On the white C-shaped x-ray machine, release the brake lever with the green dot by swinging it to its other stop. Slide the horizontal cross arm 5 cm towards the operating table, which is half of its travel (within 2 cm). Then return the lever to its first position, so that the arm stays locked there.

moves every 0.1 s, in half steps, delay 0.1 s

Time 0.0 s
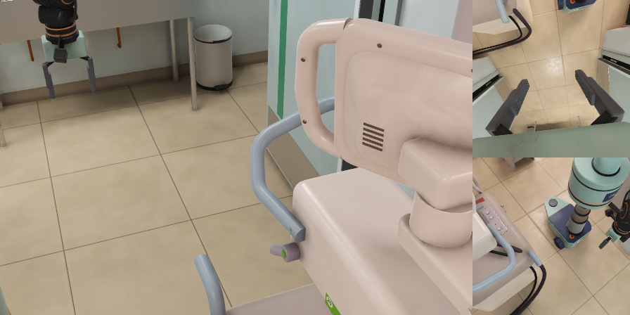C535 R405661546500600500406500465080e369549476

hold
R515510492504496495500
R537524478513490491500
R566544461521484484500
R591558446527480477500
R604566437527476471500
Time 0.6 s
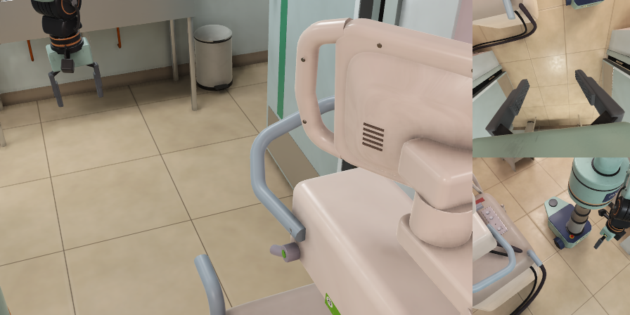C535 R412665543505600507408507461080e370548474

R612570434527476467470
R613568432525476463500
R614568429522478459500
R616568430518480458500
R617568428516482454500
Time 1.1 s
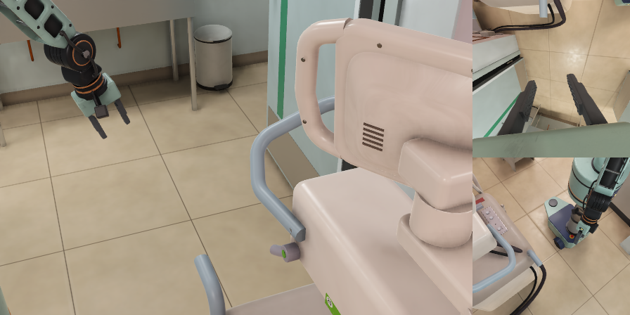C535 R433679530525593526420535450050e379549470

R617568428512484452500
R615568427508486451500
R615566427505488449500
R615564427504492446500e556584581
R614562426502494445500
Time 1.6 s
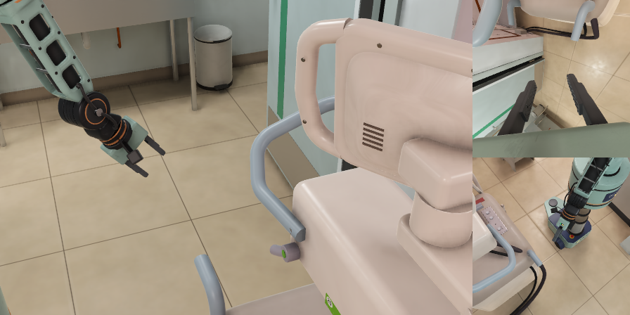C535 R456693516549579536441561447050e389557478

R614562424499498446500
R613562423498500445500
R611560427496502445500
R609560426495504446500
R606560427495506446500e569660555
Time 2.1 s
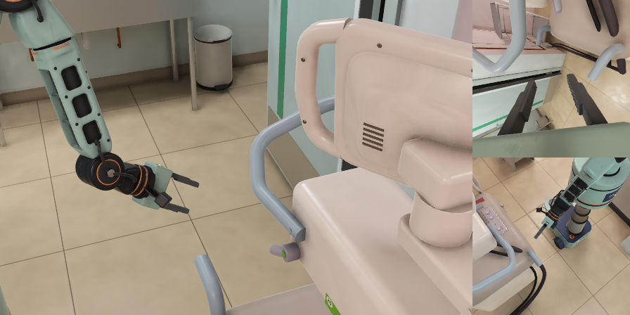C535 R478705502573558536467577445050e402579493

R605560426495508446500e566664543
R602560427495510446500e564670529
R596558431493512450500e557666516
R587554435493512454500e549654504
R574546445494510462500e540632495
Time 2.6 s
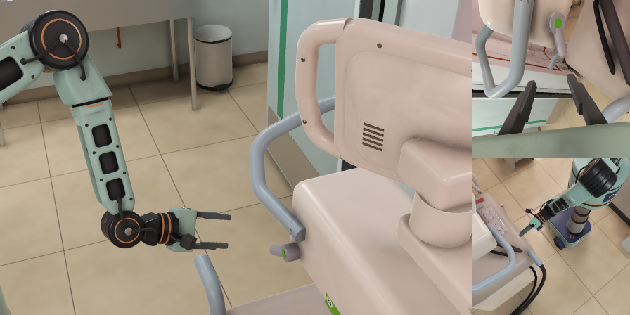C535 R498716488591531529491582443050e415610501

R558538455495508469500
R539526470498506477500
R521514484
hold
hold
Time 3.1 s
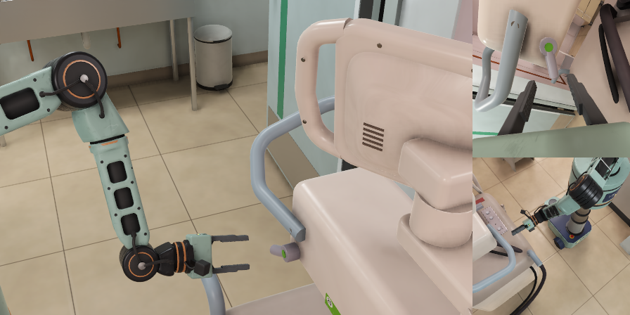C535 R507723481596515525503581441050e421630499

hold
hold
R531508513
R564516524
R585520530e521528479
R589518528e523524476
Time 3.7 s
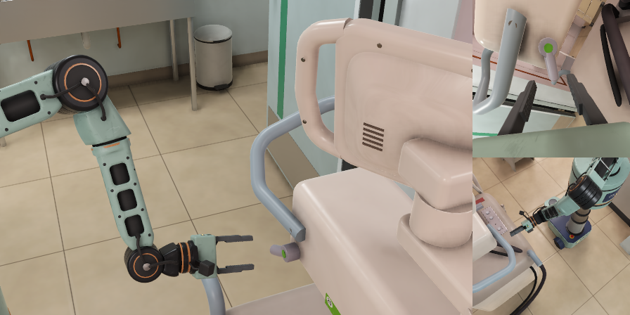C535 R511723482596514525503581441050e422632499

R574512522
R555508515500500500460
R535504510500500500460
R520502505500500500460
hold
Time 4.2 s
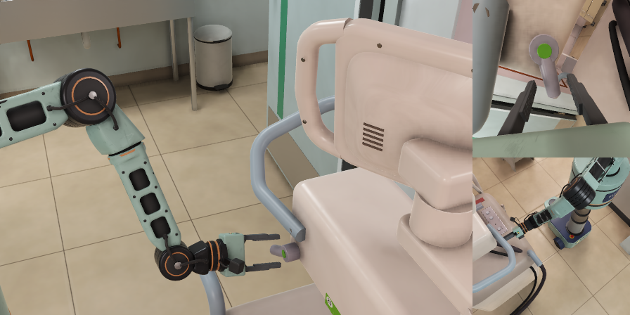C535 R524726486596514525503581441050e425636495

R503500499500500500460
hold
hold
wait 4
R501492503514500507500
R499488506530500512500
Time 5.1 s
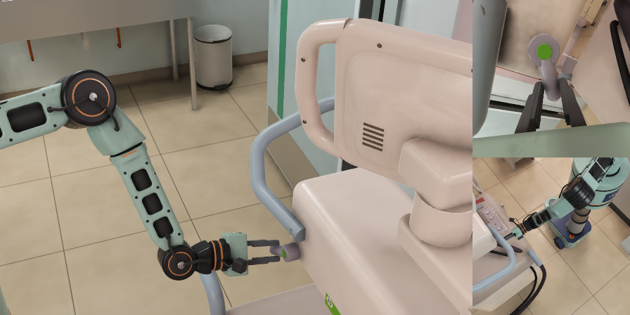C535 R525726486596514525503581441023e425637495

R497482510545500517500
R497478510553502519500
R497476510555502520500e530450457
R498476508553502519500
R499474506553500519500
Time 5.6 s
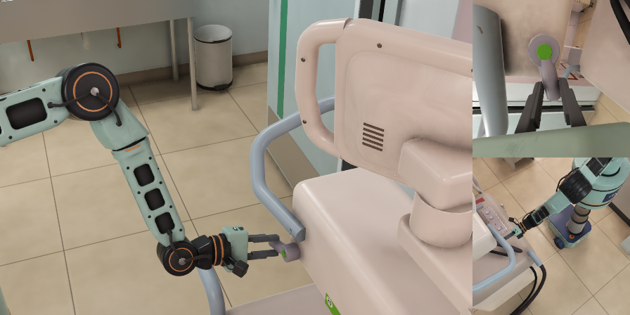C535 R525723488594517529494594465023e429630490

R499474506553500519500
R500474504553500519500
R501474503551500518500
R502474501551500518500
R503474499551500518500
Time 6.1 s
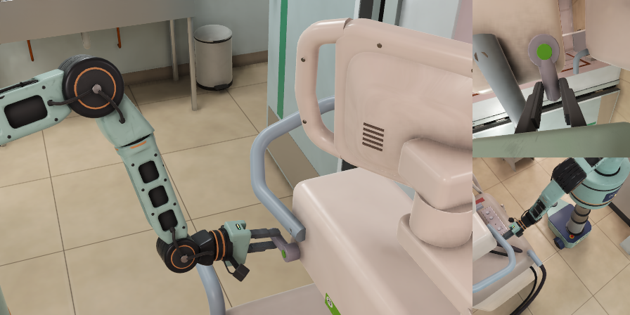C535 R525720489592518534483598495023e433623482

R503472499553500519500e524472445
R502474496549500517510e523472444
R504480497536500513508
hold
hold
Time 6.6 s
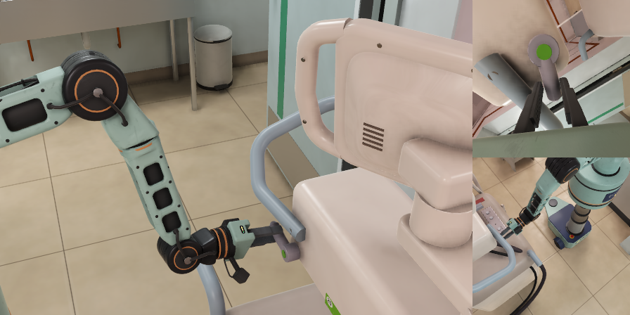C535 R525715488590517540471592528032e438617472

R498498499
hold
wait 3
R475498492495500496500
R452496485490500497506
R434490481482498505500
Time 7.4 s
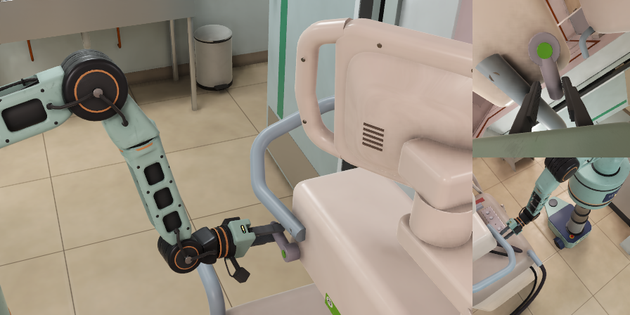C535 R525715488590516540471591529032e438616471

R429478486475496515526
R437466496471496524500
R446454505465494530500
R458444518465494532500e435372511
R471436528464494534500
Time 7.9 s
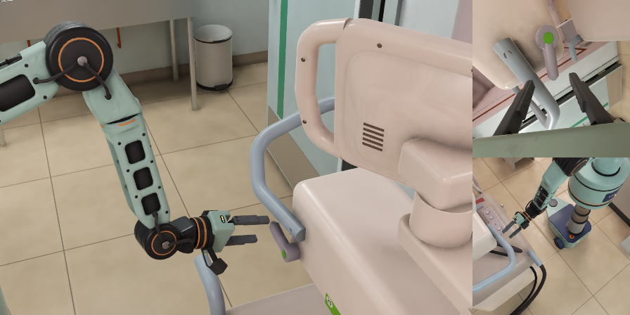C535 R512710487587531538462591514057e431603476

R483436536463494535500
R492440543463494535500
R504454546463494535500
R515470547463494535500
R524492543461494534500
